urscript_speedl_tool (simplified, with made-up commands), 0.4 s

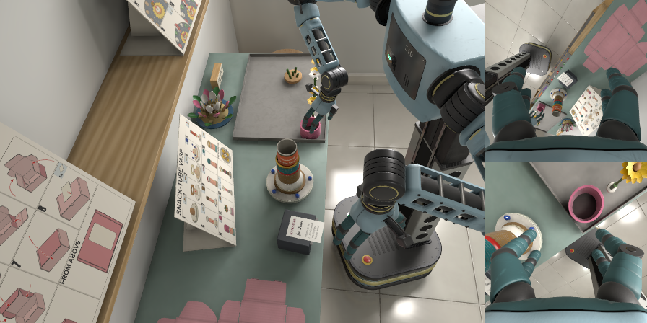R 112 1201 996, -23 97 4, 72 14 67, 84, tips 18 -50 131, 19 50 131, -19 50 131, -19 -51 131. L 151 818 368, 0 100 0, -89 0 -46, 112, tips 19 66 131, 19 -66 131, -19 -66 131, -19 66 131. Base. Camera 1362, -11 81 57, 99 14 0

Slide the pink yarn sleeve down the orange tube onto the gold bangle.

right: speedl(in_tool([0.103, 0.063, 0.136, -0.30, -0.29, 0.40]), a=5)
right: rq_move(62)
right: set_thumb([0.000, 0.000, 0.000])
right: set_index([0.000, 0.000, 0.000])
right: set_middle([0.000, 0.000, 0.000])
right: set_ring([0.000, 0.000, 0.000])
left: speedl(in_tool([-0.001, -0.001, -0.001, 0.00, 0.00, 0.00]), a=5)
left: rq_move(0)
left: set_thumb([0.000, 0.000, 0.000])
left: set_index([0.000, 0.000, 0.000])
left: set_middle([0.000, 0.000, 0.000])
left: set_ring([0.000, 0.000, 0.000])
set_base([0.000, 0.000, 0.000])
